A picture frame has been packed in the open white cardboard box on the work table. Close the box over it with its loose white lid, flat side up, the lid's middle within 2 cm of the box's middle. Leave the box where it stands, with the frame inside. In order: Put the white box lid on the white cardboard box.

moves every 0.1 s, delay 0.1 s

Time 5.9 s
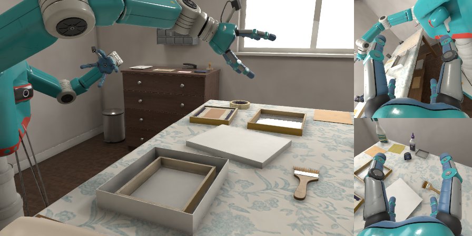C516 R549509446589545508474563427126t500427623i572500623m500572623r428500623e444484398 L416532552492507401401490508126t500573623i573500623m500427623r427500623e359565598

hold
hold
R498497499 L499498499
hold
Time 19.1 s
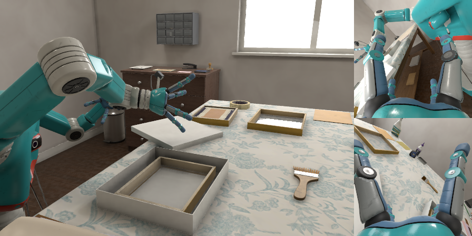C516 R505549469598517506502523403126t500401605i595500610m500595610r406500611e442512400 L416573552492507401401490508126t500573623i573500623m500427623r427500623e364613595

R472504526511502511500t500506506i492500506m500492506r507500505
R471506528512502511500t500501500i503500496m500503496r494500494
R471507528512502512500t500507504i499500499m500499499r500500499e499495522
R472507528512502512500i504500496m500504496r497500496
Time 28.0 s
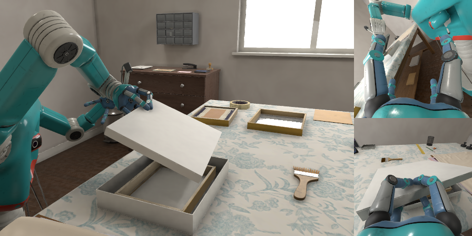C516 R478546436570524433437566458002t500492617i509500619m500507616r492500618e430498409 L416573552492507401401490508126t500573623i573500623m500427623r427500623e364613595

R501500476499510500500t501511492i473498473m506490494r510497494
R500501483499507499500t501511492i472498473m506490494r510497494
R499500490499505499500t501511492i473498474m506491495r510497494
R499499495t501511492i473498474m506491495r510497494
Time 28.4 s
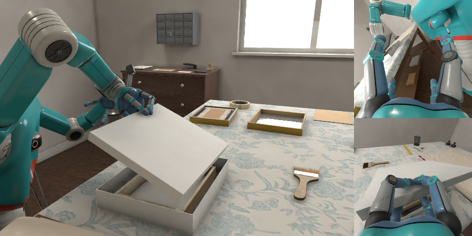C516 R479547426560523423432565467002t500492617i509500619m500507616r492500618e430499407 L416573552492507401401490508126t500573623i573500623m500427623r427500623e364613595

Rt501511492i472498473m506491495r510497494
Rt501511492i472498473m506491495r510497494
Rt501511492i472498473m506491495r510496494
Rt501511492i472497473m507491495r510496494
R500499500t501511492i472497473m507491495r510496494
R502503497500498498500t501511492i472497473m507492496r510496494
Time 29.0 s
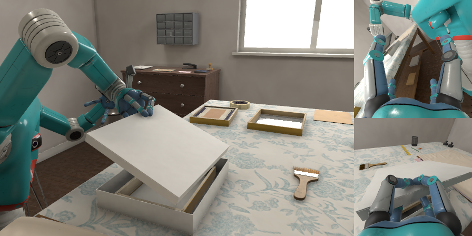C516 R479547426559523423432566467002t500492617i509500619m500507616r492500618e430499407 L416573552492507401401490508126t500573623i573500623m500427623r427500623e364613595

R504507493500496496500t501511492i472497473m507492496r510496494
R505509490500496495500t501511492i472497472m507492496r510496494
R504510491500496495500t501511492i472497472m507492496r510496494
R502510494t502511492i472497472m507492496r510496494
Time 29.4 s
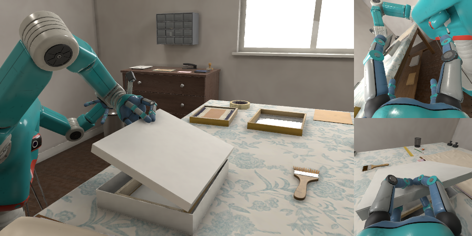C516 R481551423565519426438570464002t500492617i509500619m500507617r492500618e432501404 L416573552492507401401490508126t500573623i573500623m500427623r427500623e364613595

R501510496501499498500t502511492i472497472m507492496r510496494
R500508498t502511492i472497472m507492496r510496494
R498506500t502511492i472497472m507492496r510496494
R498503502t502511492i472497472m507492496r510496494
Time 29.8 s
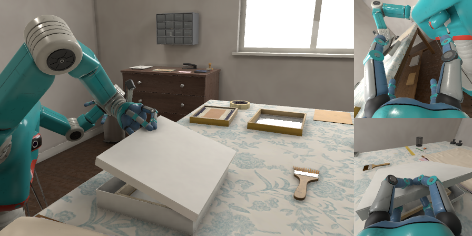C516 R482555422566519427440571464002t500492617i509500619m500507617r492500618e434502404 L416573552492507401401490508126t500573623i573500623m500427623r427500623e364613595

R498501503t502511492i472497472m507492496r510496494
R499501503t502511492i472497472m507492496r510496494
R499502503499500499500t502511492i472497472m507493496r510496494
R498505503498499499500t502511492i472497472m507493497r510496494
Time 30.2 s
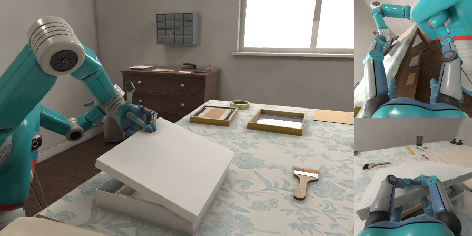C516 R481557423566519427440571464002t500492617i509500619m500507617r492500618e435503406 L416573552492507401401490508126t500573623i573500623m500427623r427500623e364613595

R497507502497499499500t502511492i472497472m507493497r510496494
R497508501497499499500t502511492i472497471m507493496r510496494
R497509501497500499500t502511492i472497472m507492496r510496494
R496509501497500499500t502511492i473497473m507492496r510496494
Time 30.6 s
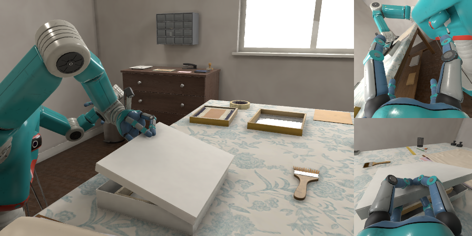C516 R481561424567515427441570460002t500492617i508500618m500507617r491500618e437505410 L416573552492507401401490508126t500573623i573500623m500427623r427500623e364613595

R496508501497499498500t502511492i474497474m507492496r510496494
R495507502498499497500t502511492i474497475m507492496r510496494e502502514
R494506502498500496500t502511492i474497474m507492496r510496494e500500518
R494505502499500496500t502511492i474497475m507492496r510496494e499500518
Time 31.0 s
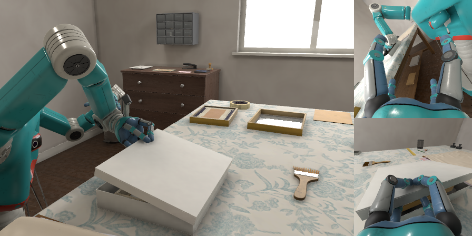C516 R479565425568509427444571457002t500492617i508500618m500507617r491500618e438506416 L416573552492507401401490508126t500573623i573500623m500427623r427500623e364613595

R495504501499500497500t502510493i475497477m508493497r510495495e499500515
R496502501t502510493i476497477m508493497r509495495
Rt501508495i481498484m503495498r507498496
R498499500501500501500t500503498i493499495m502498499r502499499
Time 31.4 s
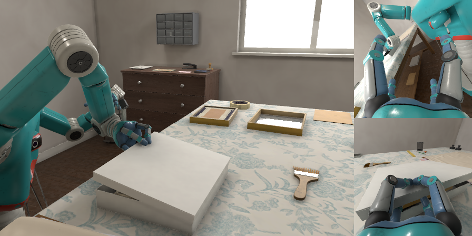C516 R478566425568507427446572456002t500492617i508500618m500508617r491500618e438506420 L416573552492507401401490508126t500573623i573500623m500427623r427500623e364613595

R499499500502500502500t500499500i501500500m500501500r499500500
R499498500502500503500t500498500i502500500m500502500r498500500
R499497500502501503500t500500499i499500500m500499499r499500500
R499498500502500503500t500499500i500500499m500500499r498500500
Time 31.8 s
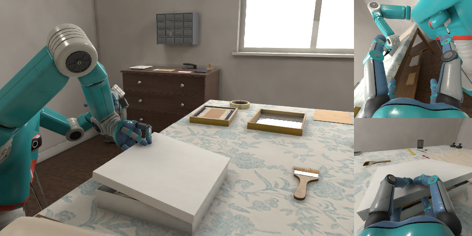C516 R478566425568511427444571458007t500490617i511500619m500510618r490500618e437505418 L416573552492507401401490508126t500573623i573500623m500427623r427500623e364613595

R499498500502500503500t500496501i503500500m500503500r496500501
R499498499502500503500t500485504i515500502m500514503r487500503
Rt500481505i519500503m500519504r486500504
R499498500501500501500t500487504i516500503m500521504r487500504
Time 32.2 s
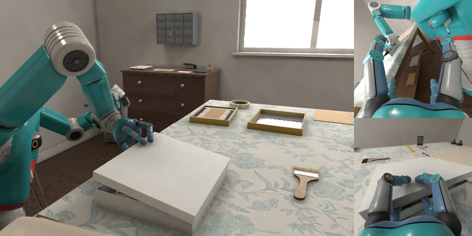C516 R478566425567515428441570460029t500478621i521500621m500521620r481500620e437505416 L416573552492507401401490508126t500573623i573500623m500427623r427500623e364613595

Rt500494502i507500502m500517503r492500503
Rm500509502r495500502
Ri500500501m500499501r496500501
Rm500494500
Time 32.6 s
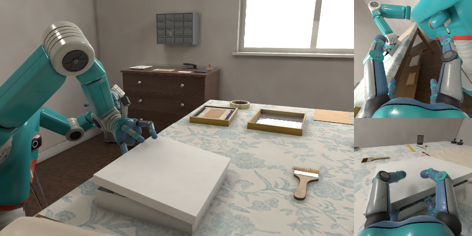C516 R478566425567516428441570460050t500472623i529500623m500535623r472500623e437505415 L416573552492507401401490508126t500573623i573500623m500427623r427500623e364613595

Rt500499500r498500500
R498498500i501500500r498500500
R496498501501498501500m500499500
R493498503502496503500t500498500
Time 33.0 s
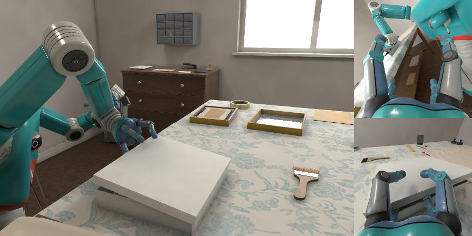C516 R477566426568517428441570460046t500471623i529500623m500530623r470500623e436504415 L416573552492507401401490508126t500573623i573500623m500427623r427500623e364613595

R490498505503495504500i501500500m500501500
R489498505504495504500
R490501505504495504500i501500500
R491503504504494504500t500499500i501500500m500501499r499500500
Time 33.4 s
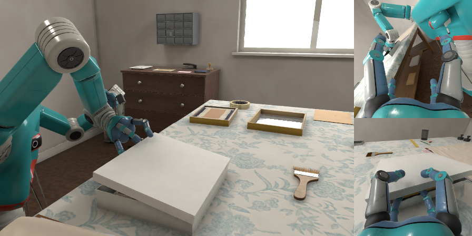C516 R473567428572524435440568459048t500469623i530500623m500531623r469500623e434502412 L416573552492507401401490508126t500573623i573500623m500427623r427500623e364613595

R493504503504495504500i501500500
R495505501504496504500t500498500i502500500m500502499r498500499
R496507500504497504500m500501500
R496508499504498505500t500497500i503500500m500503500r496500500
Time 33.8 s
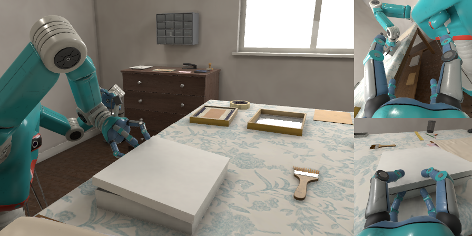C516 R472569429575532441439568459051t500468623i532500623m500532622r471500622e434502408 L416573552492507401401490508126t500573623i573500623m500427623r427500623e364613595

R496511498503499506500
R496514497503500506500t500497500i503500500m500503500r489500502
R495515496502500507500r484500502
R494516494501500508500r479500503
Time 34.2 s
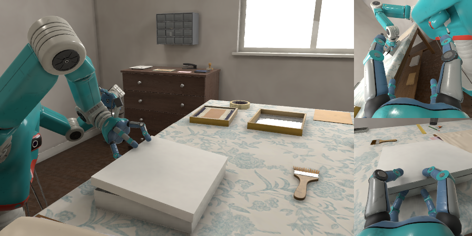C516 R472571430574538445437568463057t500465623i535500623m500535623r480500619e435503405 L416573552492507401401490508126t500573623i573500623m500427623r427500623e364613595

Rr474500504
Rr470500505
Rr466500506
Rr463500505
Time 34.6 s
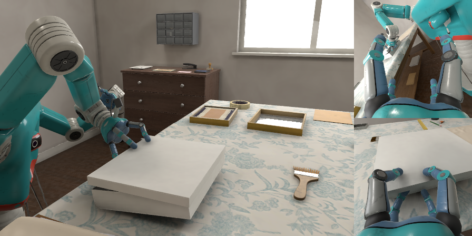C516 R471571431574540446437568464058t500464623i535500623m500535623r480500618e434503404 L416573552492507401401490508126t500573623i573500623m500427623r427500623e364613595

Rr459500505
Rr456500504
R498513492r453500503
R499513492r451500502
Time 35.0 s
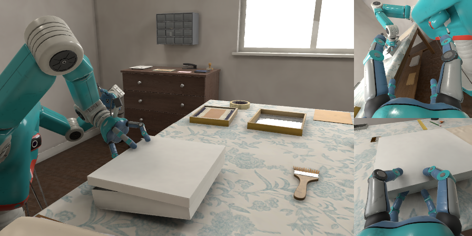C516 R471571430574540446437568464058t500464623i535500623m500535623r479500619e434503404 L416573552492507401401491508126t500573623i573500623m500427623r427500623e364613595

R500513492r449500501
R500513492r448500499
R499513493r447500498
R498513494r447500497
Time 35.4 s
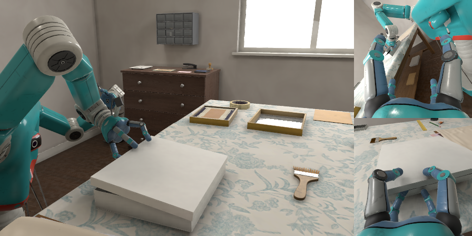C516 R472570429574540446436568464058t500464623i535500623m500535623r476500620e434503403 L416573552492507401401491508126t500573623i573500623m500427623r427500623e364613595

R498512495
R498512495
R499511495
R499510496
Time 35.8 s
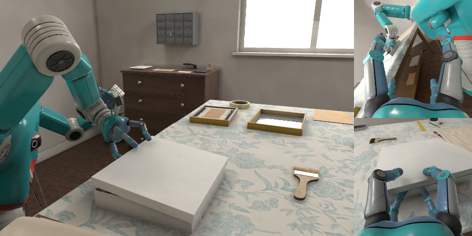C516 R472570429573540445436568464058t500464623i535500623m500535623r473500621e434503402 L416573552492507401401491508126t500573623i573500623m500427623r427500623e364613595

R499508496
R499507497
R499505498
R499503499
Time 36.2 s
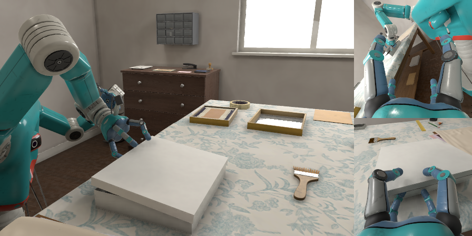C516 R471569428573541445435567464058t500464623i535500623m500535623r468500622e433502401 L416573552492507401401491508126t500573623i573500623m500427623r427500623e364613595

R499502499
R499501500
R499500501r460500495
R499499502r462500495
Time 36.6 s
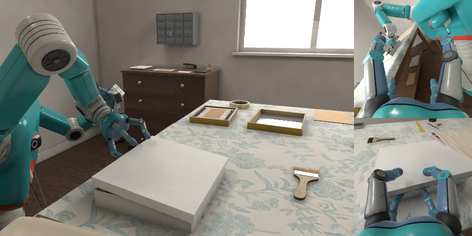C516 R471568427572541444434565463058t500464623i535500623m500535623r460500623e432502400 L416573552492507401401490508126t500573623i573500623m500427623r427500623e364613595

R499499502r465500495
Rr468500495
Rr472500496
Rr475500496
Rr477500497
R500502502r478500497
R500500502r480500498
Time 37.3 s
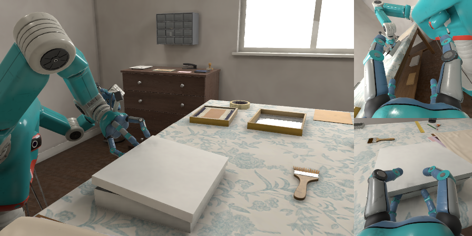C516 R471567427572541444434565463058t500464623i535500623m500535623r455500624e432501399 L416572552492507401401491508126t500573623i573500623m500427623r427500623e364613595

R499498502r482500498
R499496502r485500499
R499496502r489500499
Rr494500500
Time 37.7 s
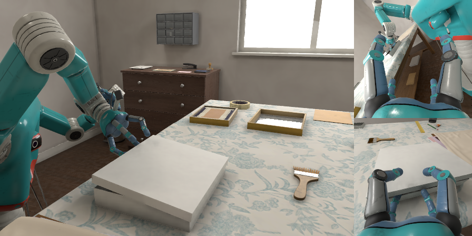C516 R471565428572542444433564462058t500464623i535500623m500535623r449500624e431501399 L416573552492507401401490508126t500573623i573500623m500427623r427500623e364613595

Rr499500500
Rr502500500
Rr505500500
Rr508500500
Rr510500500
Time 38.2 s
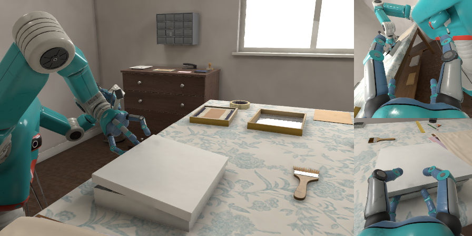C516 R471565428572542444433564462058t500464623i535500623m500535623r452500624e431501399 L416573552492507401401490508126t500573623i573500623m500427623r427500623e364613595

Rr510500499
Rr509500499
Rr508500499
Rr507500499
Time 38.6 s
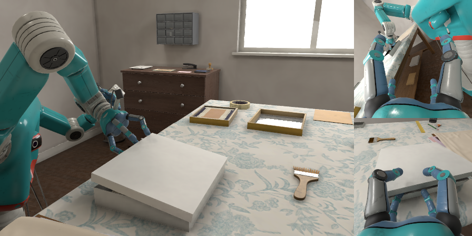C516 R471565428572542444433564462058t500464623i535500623m500535623r462500623e431501399 L416573552492507401401490508126t500573623i573500623m500427623r427500623e364613595

hold
hold
hold
R499498501
R499498503
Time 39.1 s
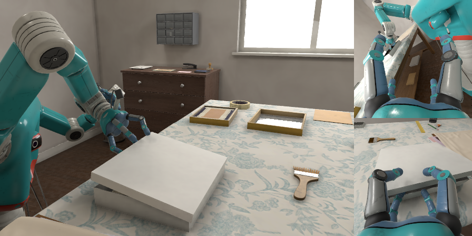C516 R471565428572542444433564462058t500464623i535500623m500535623r466500623e431501399 L416573552492507401401490508126t500573623i573500623m500427623r427500623e364613595

R498499504
R498500503
R497500503r500500501
R497500503r499500500
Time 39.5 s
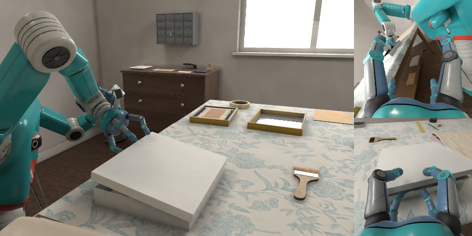C516 R470566430572542444433564462058t500464623i535500623m500535623r466500623e431501401 L416573552492507401401490508126t500573623i573500623m500427623r427500623e364613595

R497502502r499500500
R498503501e500499505
R498504500e500499505
R498505500
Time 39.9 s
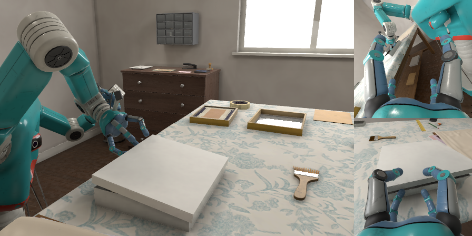C516 R470567431572542444433564462058t500464623i535500623m500535623r465500623e431500403 L416573552492507401401490508126t500573623i573500623m500427623r427500623e364613595

R499506500
R499506500r499500500
R499507499
R499507499
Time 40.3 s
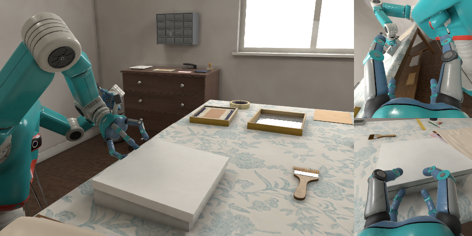C516 R469570431572542445433564462058t500464623i535500623m500535623r468500622e433501405 L416573552492507401401490508126t500573623i573500623m500427623r427500623e364613595

R500508499
R500507499r496500501
R499506500r496500501
R499506500r496500501
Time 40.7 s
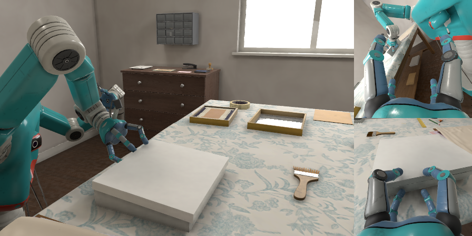C516 R469574431572542444433564462058t500464623i535500623m500535623r465500623e435503407 L416573552492507401401490508126t500573623i573500623m500427623r427500623e364613595

Rr497500501
hold
hold
R499496498500499502500r500500501
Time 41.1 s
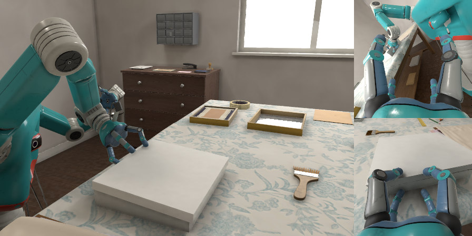C516 R469575431572542444433564462058t500464623i536500623m500535623r462500624e435503408 L416573552492507401401490508126t500573623i573500623m500427623r427500623e364613595

R499493495500499505500r501500500
R498491490503499508500
R497491485507500510500r502500499
R495493482509500512500r502500499e490508450
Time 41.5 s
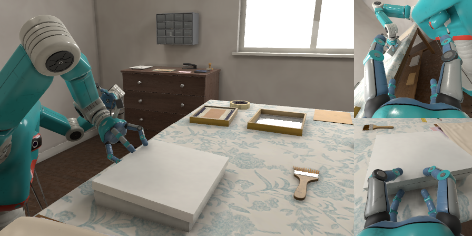C516 R468572427567552448427558464058t500464623i536500623m500535623r463500624e432503396 L416573552492507401401490508126t500573623i573500623m500427623r427500623e364613595

R495495480510500513500r502500499e491517445
R495497480510500513500e490520449
R496499482509500511500e491521457
R496501487507500509500e494519469
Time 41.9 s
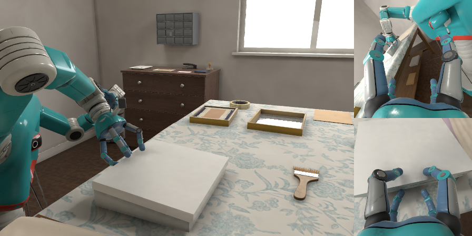C516 R466572419556571457417548471058t500464623i536500623m500535623r464500623e428511374 L416573552492507401401490508126t500573623i573500623m500427623r427500623e364613595

R497502491504500506500e498515481
R499502495
R499503498500500501500
R499502500
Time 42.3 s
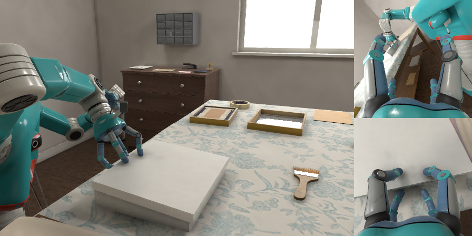C516 R466573417552575460415545473058t500464623i536500623m500535623r464500623e427515369 L416573552492507401401490508126t500573623i573500623m500427623r427500623e364613595

R498502500
R497502501t500503500i495500500m500497500r504500500
R496502502t500506499i490500498m500491498r509500498
R496502502
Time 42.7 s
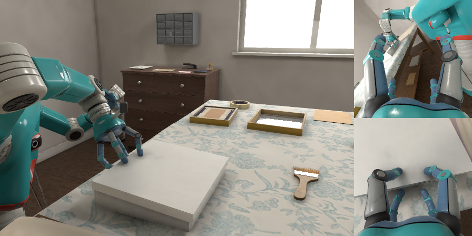C516 R465573417552575459415545473056t500463623i537500623m500533622r468500622e428514370 L416573552492507401401490508126t500573623i573500623m500427623r427500623e364613595

R496502502m500494499
R495503502m500498500r502500500
R495503502i491500498
Rt500504499i493500499m500503501r497500501
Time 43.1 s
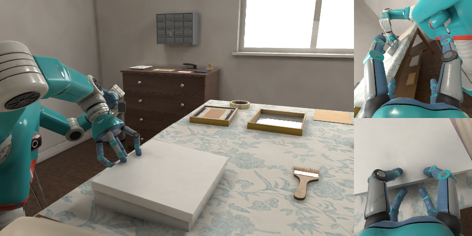C516 R464573418553575459415545473050t500464623i537500623m500527621r473500621e428514371 L416573552492507401401490508126t500573623i573500623m500427623r427500623e364613595

R498503500501500501500t500503500i495500499m500504501r496500501
Rt500502500i496500499m500505501r495500501
Rm500504501r496500501
R498502500t500501500i497500500
R498495500i498500500m500503500r497500500
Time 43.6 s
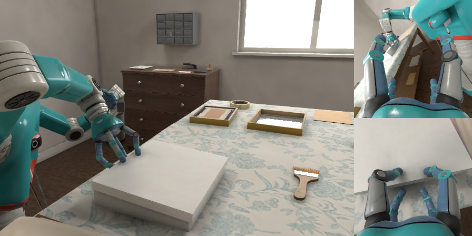C516 R464573418553575460415545473055t500464623i537500623m500532623r468500623e428514371 L416573552492507401401490508126t500573623i573500623m500427623r427500623e364613595

R499487499501501501500t500498500i501500500m500505500r495500500
R500479499502502499500t500495500i505500500m500508500r492500500
R502475498t500496500i504500500m500505500r494500500
R507476496501500499500t500493500i507500500m500508500r492500500
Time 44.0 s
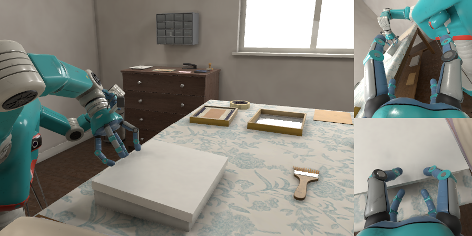C516 R464567418552575460415546475064t500461623i538500623m500538623r462500623e426513369 L416573552492507401401490508126t500573623i573500623m500427623r427500623e364613595

R512478494500499499500t500496500i504500500m500505500r495500500
R517482491500498499500t500493500i508500500m500508500r492500500
R522485490500498499500t500497500i504500500m500504500r496500500
R525490488500497499500t500492500i508500500m500508500r492500500
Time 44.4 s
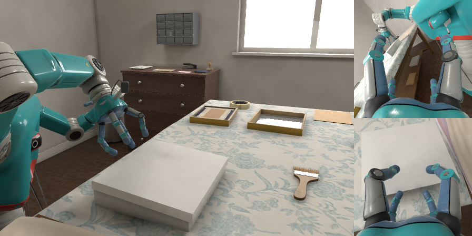C516 R470559415554575462416547473077t500455623i545500623m500545623r455500623e424515365 L416573552492507401401490508126t500573623i573500623m500427623r427500623e364613595

R527493488499497499500t500497500i504500500m500504500r496500500
R528495487499497499500t500492500i509500500m500509500r492500500
R529497487500496500500t500497500i504500500m500504500r496500500
R529498487500496500500t500492500i508500500m500509500r491500500
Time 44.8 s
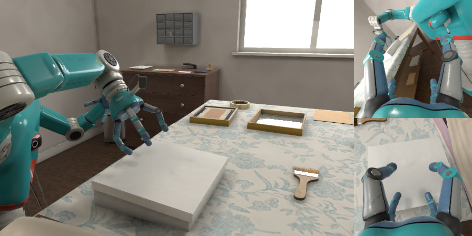C516 R483556410556574463417547469091t500448623i552500623m500552623r448500623e424519363 L416573552492507401401490508126t500573623i573500623m500427623r427500623e364613595

R529498486500497499500t500497500i503500500m500503500r497500500
R529498487500497499500t500492500i509500500m500508500r492500500
R529498487500497500500t500498500i502500500m500501500r498500500
R529498487500496500500t500491500i509500500m500509500r491500500
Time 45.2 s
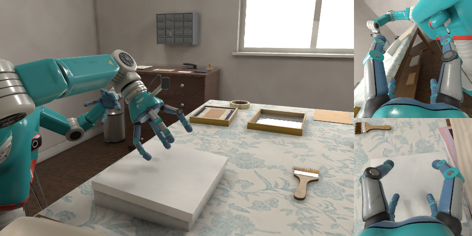C516 R496556405558574466419547465104t500441623i559500623m500559623r441500623e426521362 L416573552492507401401490508126t500573623i573500623m500427623r427500623e364613595

R529498487500496499500t500498500i502500500m500502500r498500500
R529498487500497499500t500491500i509500500m500510500r491500500
R529498487500497500500t500498500i502500500m500502500r498500500
R529500487501497500500t500491499i509500499m500510499r490500499
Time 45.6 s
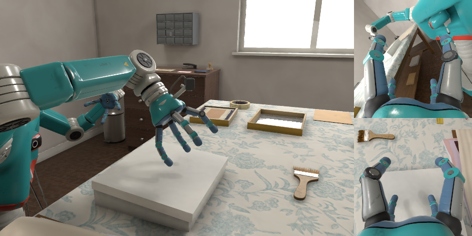C516 R509556399559574469421547461119t500434624i566500623m500566623r434500623e428522364 L416573552492507401401490508126t500573623i573500623m500427623r427500623e364613595

R529502487501497499500t500498500i502500500m500502500r498500500
R528504487500498499500t500491497i510500497m500510497r490500497
R528506487500498500500t500499500i502500500m500501500r498500500
R526507488500498500500t500491496i509500496m500509496r491500496
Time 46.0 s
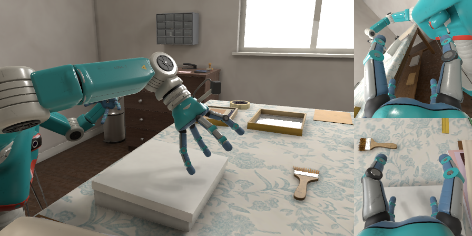C516 R522558394560575472422547459126t500427622i573500622m500573622r427500622e432523367 L416573552492507401401490508126t500573623i573500623m500427623r427500623e364613595

R524506489500498499500t500500501i500500501m500500501r500500501
R520505491t500492496i508500496m500508496r492500496e508501509
R515504493t500494496i506500496m500506496r494500496
R508500496i506500496
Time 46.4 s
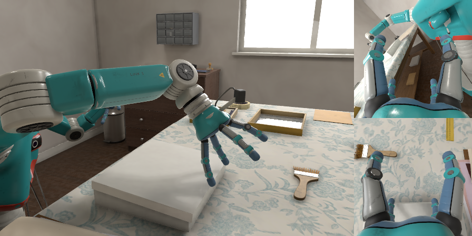C516 R532561389561574473423547457126t500421620i578500620m500578620r422500620e436524371 L416573552492507401401490508126t500573623i573500623m500427623r427500623e364613595

R502499498
hold
hold
R499503499
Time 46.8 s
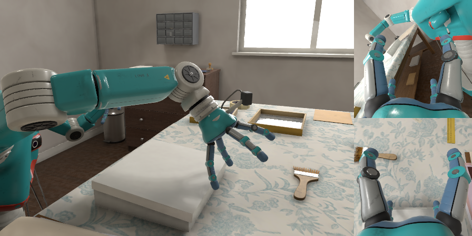C516 R534561389561574473423548457126t500417617i583500617m500582617r418500617e436524371 L416573552492507401401490508126t500573623i573500623m500427623r427500623e364613595

R498507499
R498510500500499500500
R498510501
R497509501500500500500
